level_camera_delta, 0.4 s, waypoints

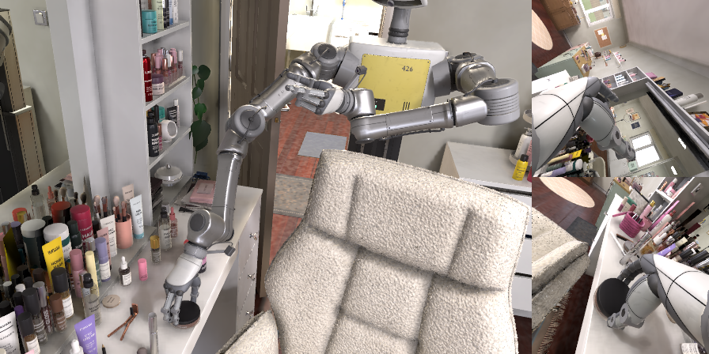R -166 888 937, -2 100 -2, -51 -3 -86, 73, tips 11 6 134, 26 95 136, 7 95 135, -11 47 60. L 80 296 1098, -94 -34 6, 9 -6 99, 69, tips 9 7 133, 16 -109 135, 7 -47 80, -10 -43 71. Camera 921, 3 45 89, 100 -6 0

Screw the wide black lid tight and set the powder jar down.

R500502500500500500486t502512499i499493500m500493499r500500500 L499501499500500500501t500500500i500500500m500499499r500500500
